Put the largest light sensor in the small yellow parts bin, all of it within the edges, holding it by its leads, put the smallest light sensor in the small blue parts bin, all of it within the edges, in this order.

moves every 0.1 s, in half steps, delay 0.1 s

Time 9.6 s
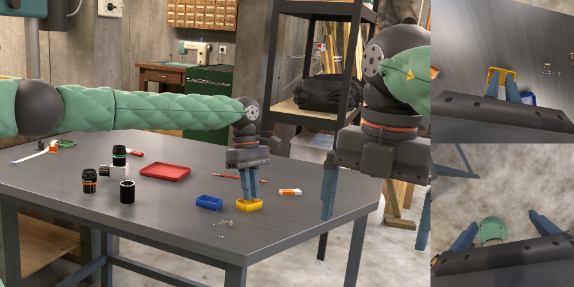C516 R557562375500600500582500443110e582522252 L532604501515597479421500439014e413542448

L493506500
L493506500504500502500
L494508499508500504500
L496508498515500511500
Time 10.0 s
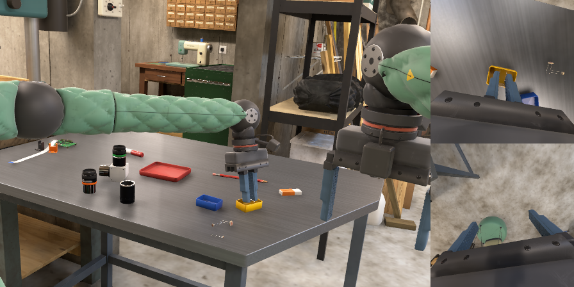C516 R557562375500600500582500443110e582522252 L532607502515597480421500439014e414543448

L498508497521500517500
L499506496524500517500
L496504498523500516500
L494500499514500510500
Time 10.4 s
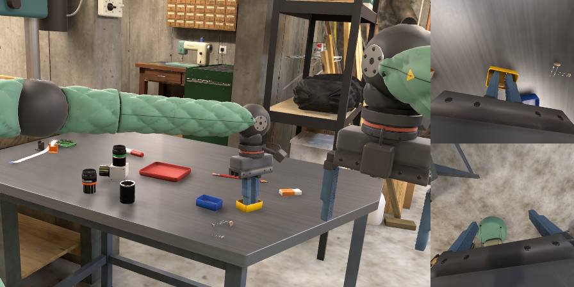C516 R557562375500600500582500443110e582522252 L532609502504600494421500439014e416541447

hold
hold
hold
hold
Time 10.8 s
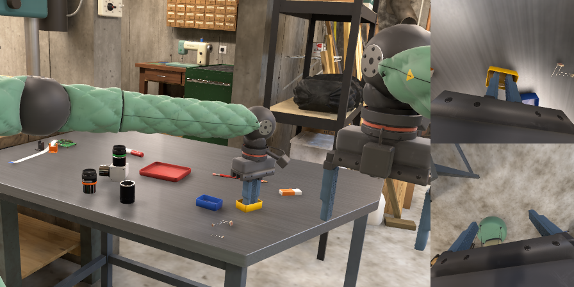C516 R557562375500600500582500443110e582522252 L532610502500600500421500439014e417540446

hold
L499496496
hold
L498498497
L496498498
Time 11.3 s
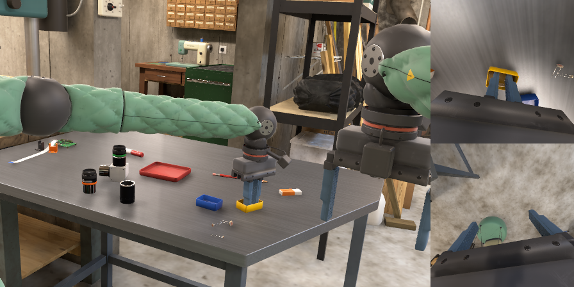C516 R557562375500600500582500443110e582522252 L532610501500600500421500439014e418540446

hold
hold
L496496498500500500506
hold
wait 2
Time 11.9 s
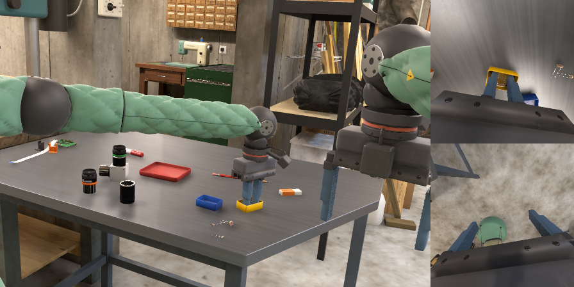C516 R557562375500600500582500443110e582522252 L532610501500600500421500439020e418540446

L498488497
L498472497e535492480
L494458495500498500500e522480487
L489448488500494500500e508482494
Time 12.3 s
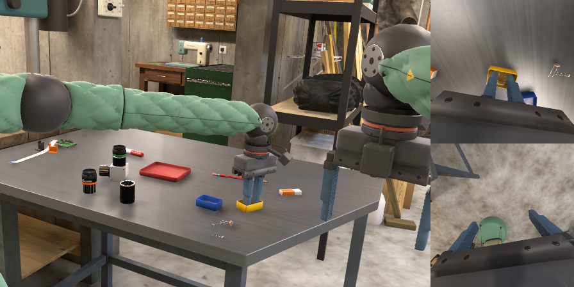C516 R557562375500600500582500443110e582522252 L533607501500600500421500439020e418539446

L482456467500486500500e490494507
L467474435500476500500e460500523
L455488414500468500500e445508529
L448496405499462498500e442510528
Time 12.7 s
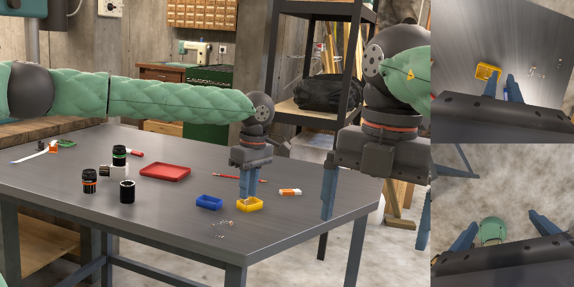C516 R557562375500600500582500443110e582522252 L526599489500600501432500426020e403534454

L449498399497462500500e447508522
L449500396498460501500
L455500407498464501500
L458504419498468501500
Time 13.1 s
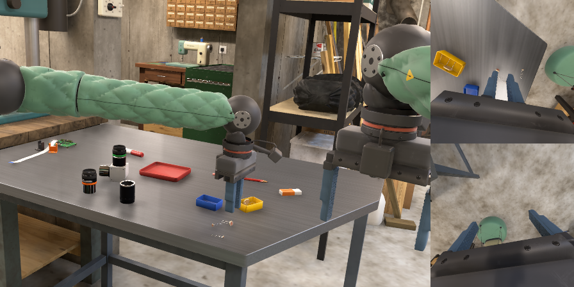C516 R557562375500600500582500443110e582523252 L518600470500600501453501412020e392534459

L470512443497478500500
L484522470497488500500
L495522489
L498512497
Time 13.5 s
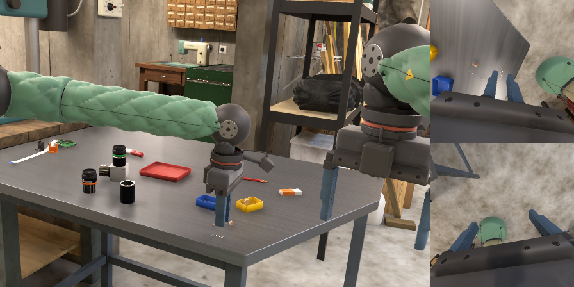C516 R557562375500600500582500443110e582522252 L513603460500600500466500406020e386537461

hold
hold
hold
hold
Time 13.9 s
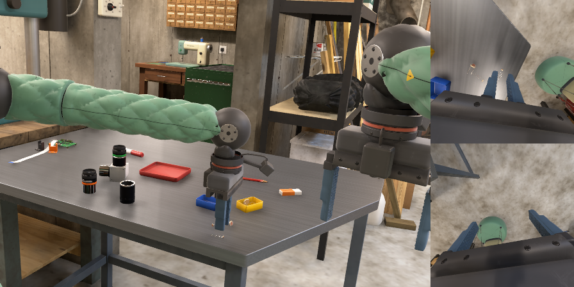C516 R557562375500600500582500443110e582522252 L513604459500600500466500406020e386538461

hold
L498496501
hold
hold
L497498500
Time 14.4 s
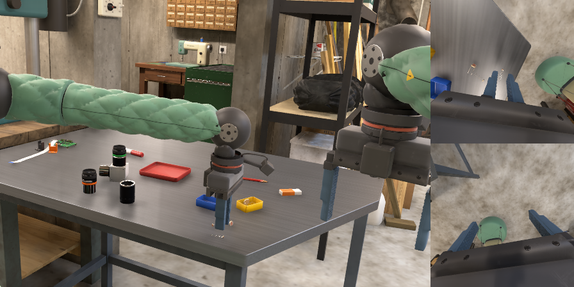C516 R557562375500600500582500443110e582522252 L513604460500600500466500406020e386538460

hold
L497500500
L497510500e515508494
L499524498500502500500e521512492
L499526498
L497524500
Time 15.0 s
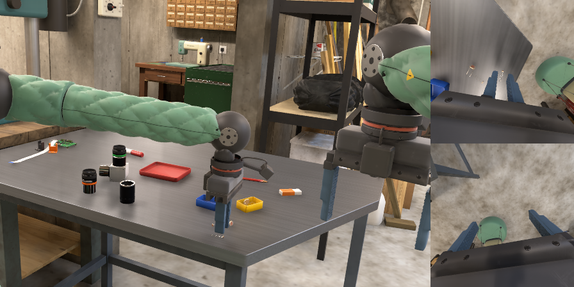C516 R557562375500600500582500443110e582522252 L513607460500600500465500406020e386539460

L497516500
L497506500
hold
L497500500500500500486
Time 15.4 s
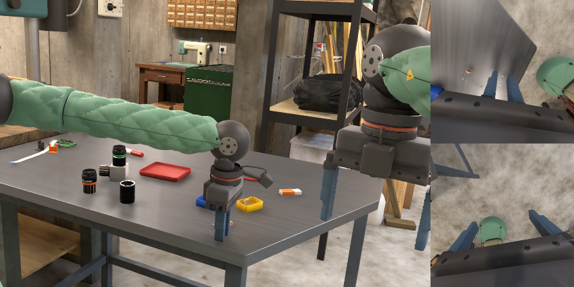C516 R557562375500600500582500443110e582522252 L513611460500600500465500406020e386541460

hold
hold
hold
hold
hold
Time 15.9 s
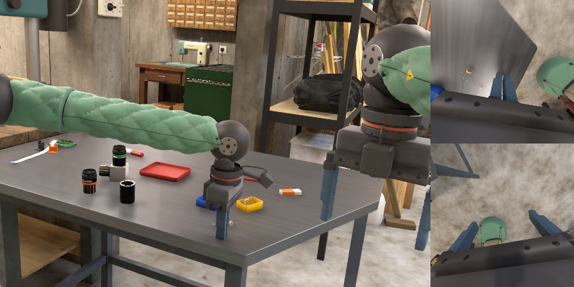C516 R557562375500600500582500443110e582522252 L513611460500600500465500406004e387541460

L498482497
L497464502
L495448521500502500500
L492446545500506500500
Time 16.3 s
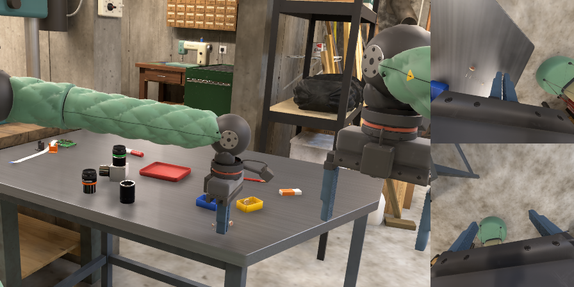C516 R557562375500600500582500443110e582522252 L513607461500600500465500406004e386539460

L488462577500510500500
L483486602500512500500e510494498
L480498614500514500500e512496496
L482496610502514499500
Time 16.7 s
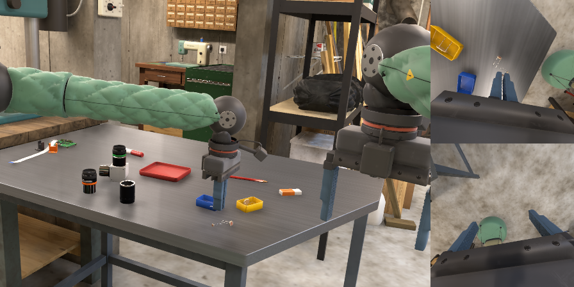C516 R557562375500600500582500443110e582522252 L510601479499600499458499409004e385535461

L485498598502512499500
L487502582502510499500
L490510548
L493518522503502500500
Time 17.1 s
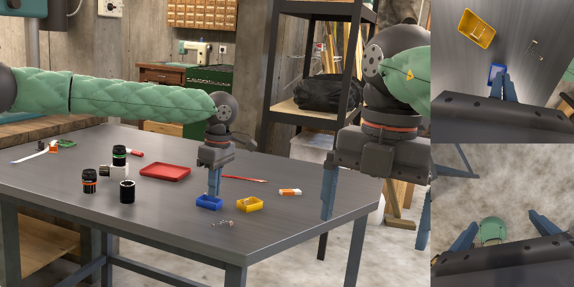C516 R557562375500600500582500443110e582523252 L508602499500600499450499413004e386535461

L497514507
L497504500500500500500
hold
hold
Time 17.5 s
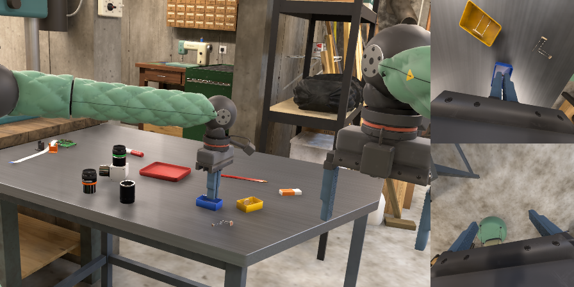C516 R557562375500600500582500443110e582523252 L507605500499600500450500414004e387537460

hold
L499508498
L500516497
L500520497
L500516500
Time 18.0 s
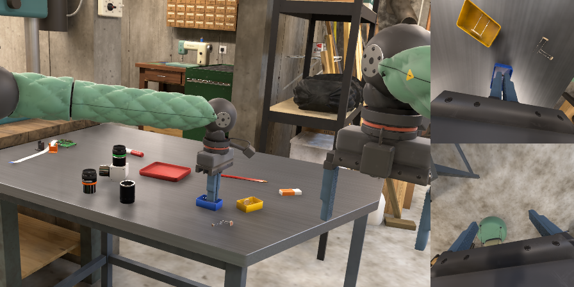C516 R557562375500600500582500443110e582523252 L507607500499600500450500414004e387538460

L497512500
L496504501500500497505
L496500501
L497498500500500500500
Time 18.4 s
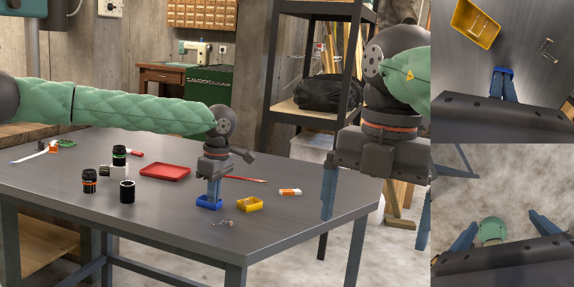C516 R557562375500600500582500443110e582523252 L508610500500600500450500414008e387540460

hold
hold
hold
hold
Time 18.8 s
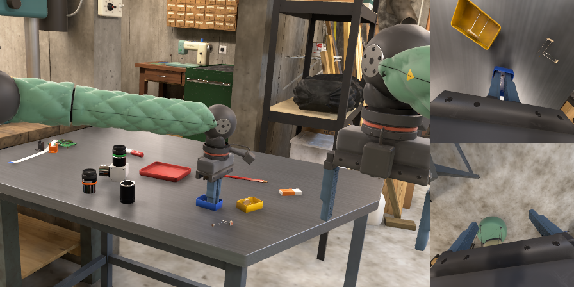C516 R557562375500600500582500443110e582523252 L508610500500600500450500414009e387540460

hold
hold
L497478500e520490493
L497458500
L497436500
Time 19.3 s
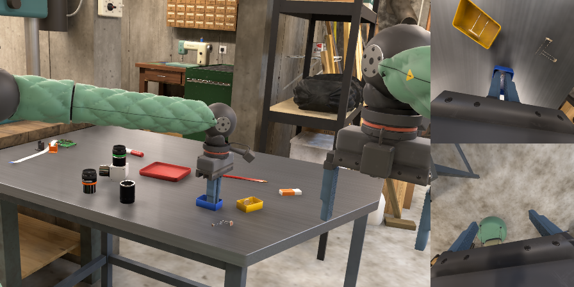C516 R557562375500600500582500443110e582523252 L508608500500600500450500414009e387539460

L498426497
L499412498
L497410500500500500526e521466495
L497426500e523472494
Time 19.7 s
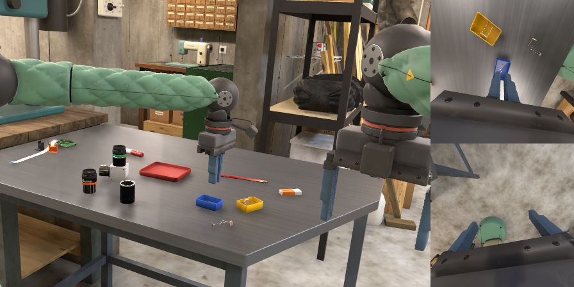C516 R557562375500600500582500443110e582522252 L508591500500600500450500414009e386532461

Re502506513 L497450500e523482494
L497476500
hold
L497496500
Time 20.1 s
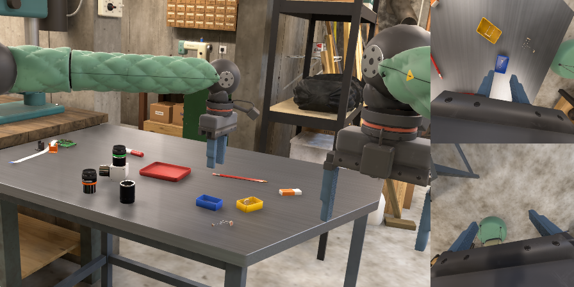C516 R557562375500600500582500443110e582522252 L508583500500600500450500414035e386526461

hold
hold
hold
hold
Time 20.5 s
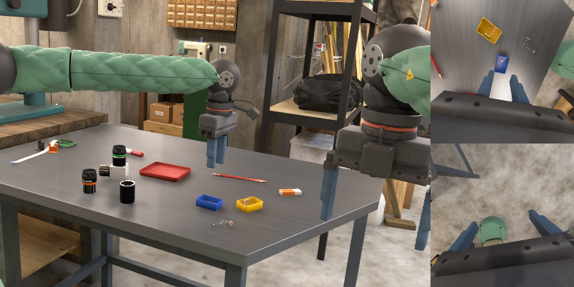C516 R557562375500600500582500443110e582522252 L508583500500600500450500414035e386526461

hold
hold
hold
hold
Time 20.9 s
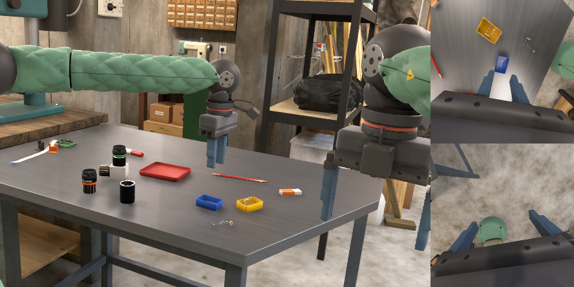C516 R557562375500600500582500443110e582522252 L508583500500600500450500414035e386526461

hold
hold
hold
hold
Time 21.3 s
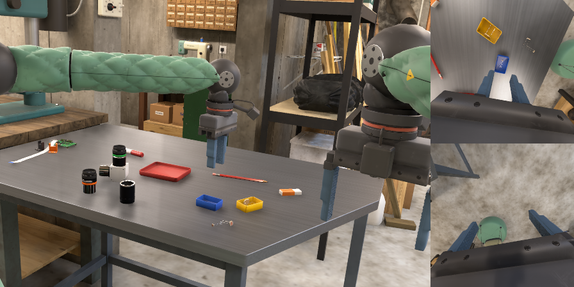C516 R557562375500600500582500443110e582522252 L508583500500600500450500414035e386526461

done
